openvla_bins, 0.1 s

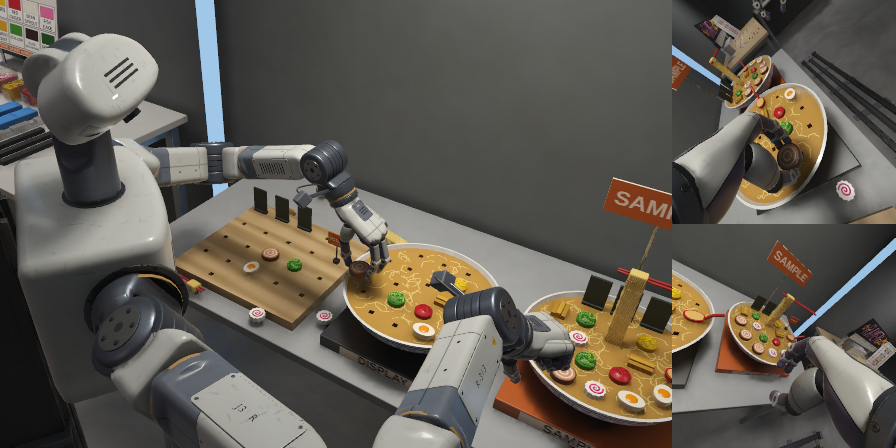R 285 210 884, 15 76 64, 85 -43 30, 35, tips 15 22 125, 24 71 125, 7 71 125, -10 40 66, -22 39 60. L 50 84 1202, -4 83 56, -85 -32 42, 35, tips 15 -20 124, 24 -70 126, 6 -70 125, -10 -43 56, -22 -42 51. Base. Camera 888, 3 -83 -56

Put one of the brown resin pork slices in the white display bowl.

128 128 128 128 128 128 93 128 128 128 128 128 128 128 128 128 128 128 128 128 128 128 129 133 130 129 129 128 54 128 128 128 128 128 128 128 128 128 128 128 128 128 128 128 128 128 128
